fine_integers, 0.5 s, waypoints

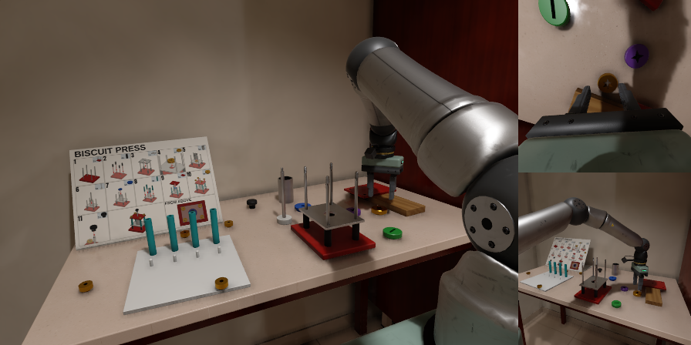R 607 -327 69, -1 0 -100, 85 53 -1, 52. Base. Camera -114 316 387, 92 -31 -24, -34 -94 -6
60683,-32742,6897,-15231,-27367,12,5190,0,0,0

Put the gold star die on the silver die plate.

61669,-33275,4947,-15771,-27199,54,5190,3,-13,0
